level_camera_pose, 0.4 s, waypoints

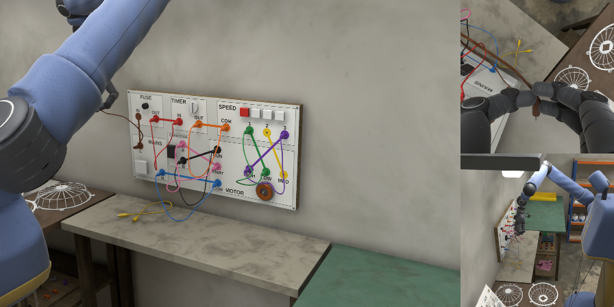R -446 314 1527, 1 99 14, -100 2 -5, 0, tips 0 -13 159, 15 2 160, -15 13 162. Base. Camera 1526, 0 29 96, 100 1 0
R388579632501599514400502495000t500500500i500500500m500500500 B500500500

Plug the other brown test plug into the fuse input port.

R388578632t500512493i500492495m500487493
